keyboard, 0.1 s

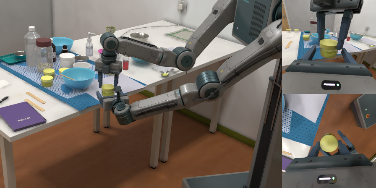R -100 756 1612, 0 100 0, 97 0 -25, 59. L -97 786 1607, -37 0 93, 93 -1 37, 86. Camera 873, 3 44 90, 100 -6 0

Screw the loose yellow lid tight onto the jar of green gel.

R> a3 r1 w13 x9 L> d5 s9
